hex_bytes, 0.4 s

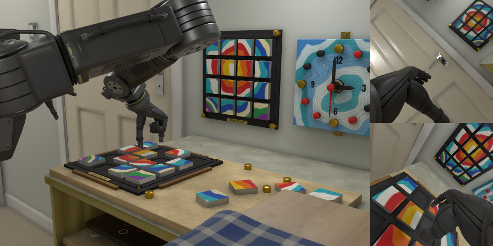R -92 266 1020, 0 100 0, 70 0 72, 39, tips 13 4 105, 12 74 105, 6 37 56, -9 35 49, -18 34 45. L -404 214 1305, 48 71 52, -48 71 -52, 81, tips 13 10 103, 18 -89 104, 3 -90 105, -11 -90 102, -24 -88 86. Base. Camera 344, 0 21 98, 100 1 0

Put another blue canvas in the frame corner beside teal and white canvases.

3558027E980580191185D8008008008008008008007FB82D8027F78448047F881E8057FF7FE800800800000800800800800800800800800800800800800800800800800800800
